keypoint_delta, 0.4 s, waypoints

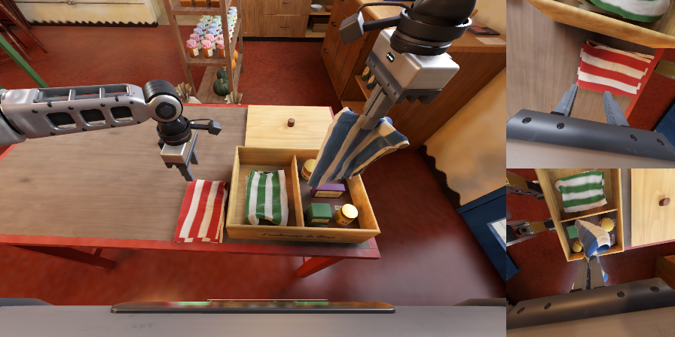R 207 222 265, 0 100 0, 1 0 100, 3. L -169 418 300, 0 100 -3, -4 -3 -100, 47. Base. Head 0 54. Camera 1340, 0 81 58, 100 0 0

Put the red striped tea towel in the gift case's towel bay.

R364505461499500505500500496 L516575527499495484499505483 B500500500 E500499
